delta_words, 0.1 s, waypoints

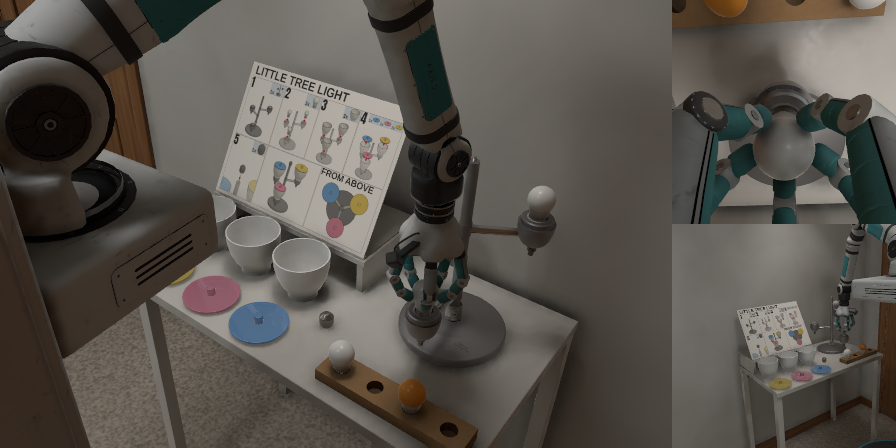R 148 676 818, 0 100 0, 9 0 100, 39, tips 0 -28 146, 27 -8 146, 16 22 146, -16 22 146, -26 -8 146. Base. Camera 845, 0 55 83, 100 0 0

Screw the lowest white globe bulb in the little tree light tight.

R left 1 up 1 cw 26 close 14t500509496i489503496m493490495r507490495l511503496 B500500500
